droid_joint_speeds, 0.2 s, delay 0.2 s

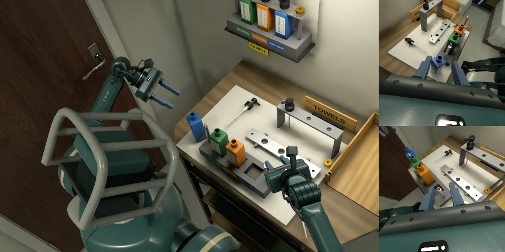R joints 66 74 -67 132 -92 40 -3, 416 -137 225, 42 70 -58, 86 -52 0, 36. L joints 15 49 14 112 -78 94 -43, 414 283 235, 27 -77 -59, -94 -33 0, 50. Torso joints 406. Base. Camera -20 -464 1203, 32 51 -80, 66 -72 -20

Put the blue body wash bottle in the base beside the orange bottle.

[-0.16, 0.24, 0.17, -0.54, 1.10, 0.43, -1.37, 0.68, 0.01, -0.01, -0.03, 0.01, -0.04, -0.02, 0.01, 0.55, 0.000, 0.000, 0.000, 0.00]
